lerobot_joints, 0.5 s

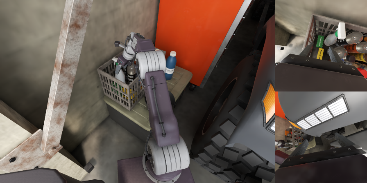R joints -16 -15 107 37 63 155, 330 39 895, 27 64 -73, 59 -70 -40, 110. L joints 93 50 58 -23 55 -127, -57 757 656, -34 30 -89, 70 72 -2, 64. Torso joints 308. Camera -49 79 1216, 10 64 -76, 99 -15 0
{"right_j1.pos": -16.4, "right_j2.pos": -15.2, "right_j3.pos": 107.1, "right_j4.pos": 37.1, "right_j5.pos": 62.8, "right_j6.pos": 154.6, "right_grip.pos": 100, "left_j1.pos": 93.3, "left_j2.pos": 49.8, "left_j3.pos": 57.8, "left_j4.pos": -23.2, "left_j5.pos": 54.7, "left_j6.pos": -127.3, "left_grip.pos": 58, "t1.pos": 308.0}

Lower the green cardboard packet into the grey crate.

{"right_j1.pos": -16.4, "right_j2.pos": -15.2, "right_j3.pos": 107.1, "right_j4.pos": 37.1, "right_j5.pos": 62.8, "right_j6.pos": 154.6, "right_grip.pos": 100, "left_j1.pos": 88.7, "left_j2.pos": 36.7, "left_j3.pos": 65.9, "left_j4.pos": -22.7, "left_j5.pos": 61.2, "left_j6.pos": -125.0, "left_grip.pos": 100, "t1.pos": 307.9}
